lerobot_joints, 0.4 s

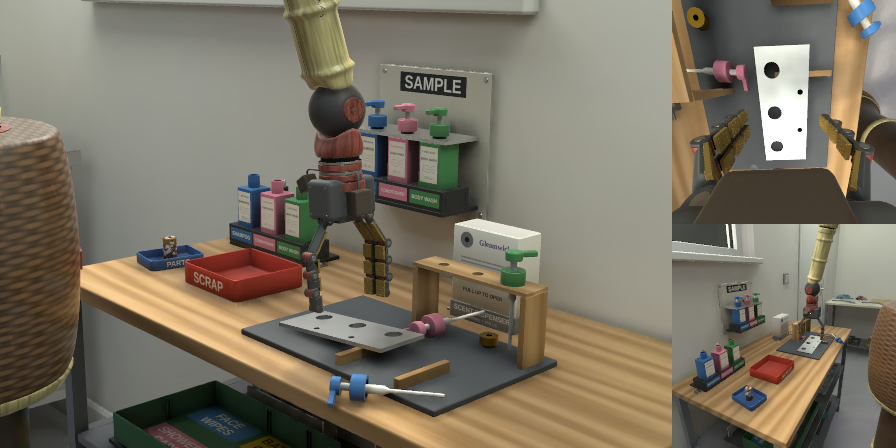R joints 9 47 19 99 -19 14 84, 572 -109 74, 3 -9 -100, -96 -27 0, 110. Torso joints 420. Base. Camera -69 -1326 517, 44 87 -23, 89 -45 1
{"j1.pos": 9.1, "j2.pos": 46.8, "j3.pos": 18.5, "j4.pos": 98.8, "j5.pos": -19.4, "j6.pos": 14.0, "j7.pos": 84.1, "grip.pos": 83, "t1.pos": 419.6, "forward.pos": 0.0, "left.pos": 0.0, "turn_left.pos": 0.0}

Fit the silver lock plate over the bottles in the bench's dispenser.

{"j1.pos": 9.4, "j2.pos": 50.3, "j3.pos": 20.3, "j4.pos": 95.6, "j5.pos": -22.1, "j6.pos": 12.2, "j7.pos": 86.8, "grip.pos": 74, "t1.pos": 419.6, "forward.pos": -0.1, "left.pos": 0.0, "turn_left.pos": 0.0}
